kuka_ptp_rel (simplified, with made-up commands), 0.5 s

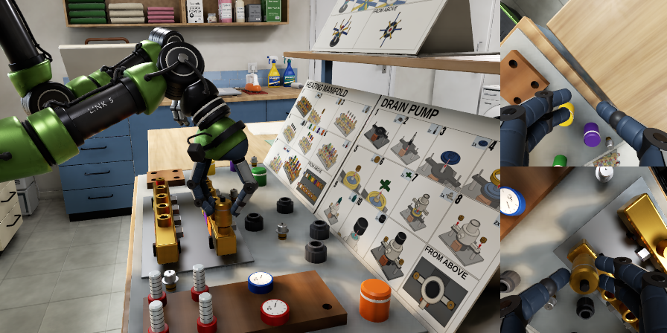R joints -19 4 108 -31 -87 -131, 508 -131 111, -1 0 -100, -82 57 1, 27, tips 0 -23 144, 12 21 145, -12 21 146. L joints 25 10 109 -12 -80 -163, 513 449 160, 0 0 -100, 72 70 0, 28, tips 0 23 145, 12 -22 146, -12 -22 146. Torso joints 736. Base. Camera 404 -755 377, 23 93 -30, 97 -25 -2

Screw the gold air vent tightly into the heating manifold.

R: PTP_REL {A1 2.00, A2 -1.16, A3 1.26, A4 7.91, A5 4.88, A6 -12.34}
R: GRIP(28.1)
R: SET_index({index_x 0.0, index_y -0.8, index_z 0.0})
L: PTP_REL {A1 -0.02, A2 0.04, A3 -0.09, A4 -0.02, A5 0.02, A6 0.02}
L: GRIP(27.9)
